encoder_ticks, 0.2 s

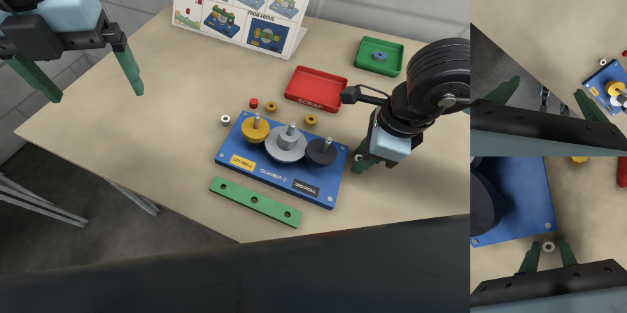R joints 122 69 -97 132 -94 86 5, 386 -296 15, -1 -1 -100, 85 -53 0, 36. L joints 140 39 -88 108 -72 98 -110, 469 165 185, 0 0 -100, 0 -100 0, 110. Torso joints 341. Camera 202 -8 405, 50 -6 -86, -13 -99 0
3441,2835,945,3549,980,3024,2100,36,3639,2494,1045,3272,1225,3166,796,110,341

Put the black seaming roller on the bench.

3461,2836,965,3553,1011,3049,2103,36,3639,2495,1045,3273,1225,3166,796,110,341
